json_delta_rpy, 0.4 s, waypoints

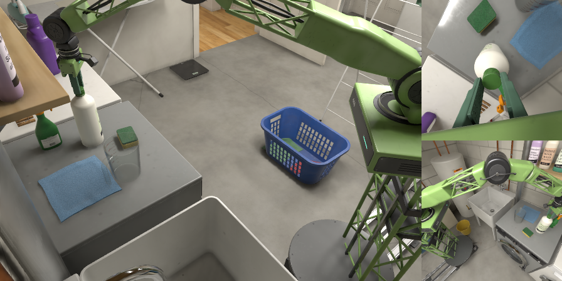R 1137 -22 244, 2 0 -100, -19 98 0, 32. Base. Camera 530 935 935, 10 -74 -66, -99 -15 2

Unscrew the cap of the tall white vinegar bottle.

{"arm": {"position": {"x": -0.3, "y": 2.0, "z": -27.0}, "rotation": {"roll": -0.2, "pitch": 0.9, "yaw": 4.2}, "grip": 0.00}, "base": {"forward": -0.1, "left": -0.1, "turn_left": 0.0}}
